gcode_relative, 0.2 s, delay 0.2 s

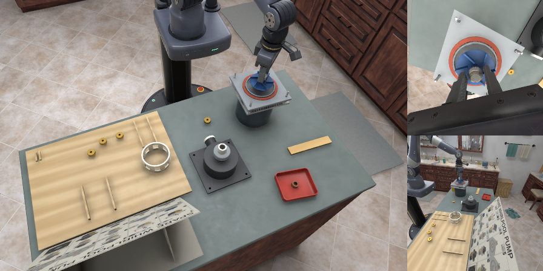R 504 130 1064, 0 0 -100, 68 -73 0, 34. Base. Camera 1113 -317 1782, -51 21 -83, 33 94 3

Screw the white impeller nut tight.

G91 G1 X0.0 Y0.0 Z0.0 A0.0 B0.1 C25.6 S33.6
